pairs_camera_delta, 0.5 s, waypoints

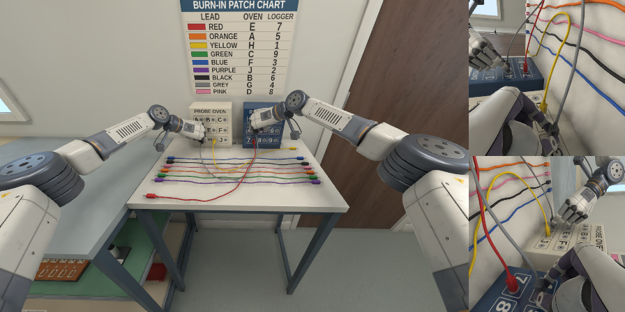R 93 -113 692, -10 20 98, -99 7 -11, 0, tips 18 38 123, 16 58 125, 6 45 63, -10 43 56, -22 42 51. L -151 -74 724, 12 19 97, -99 -10 14, 0, tips 18 -39 122, 16 -59 125, 7 -45 62, -10 -43 56, -22 -41 51. Base. Head 0 34. Camera 400, 0 -83 -56

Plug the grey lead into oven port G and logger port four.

R: position x=+5 y=-4 z=+17 rotation rx=+0.1 ry=-0.3 rz=-0.8 grip=+1 thumb thumb_x=+2 thumb_y=+32 thumb_z=-18 index index_x=+7 index_y=-36 index_z=-21 middle middle_x=+0 middle_y=+0 middle_z=+0 ring ring_x=-1 ring_y=+0 ring_z=+0 little little_x=+0 little_y=+0 little_z=+0 | L: position x=-5 y=-3 z=+15 rotation rx=-0.2 ry=+0.5 rz=+0.5 grip=+1 thumb thumb_x=+1 thumb_y=-31 thumb_z=-17 index index_x=+7 index_y=+36 index_z=-21 middle middle_x=-1 middle_y=+0 middle_z=+0 ring ring_x=+0 ring_y=+0 ring_z=+0 little little_x=+1 little_y=+1 little_z=+1 | base forward=+0 left=+0 turn_left=+0.0 | head pan=-0.1 tilt=+0.0
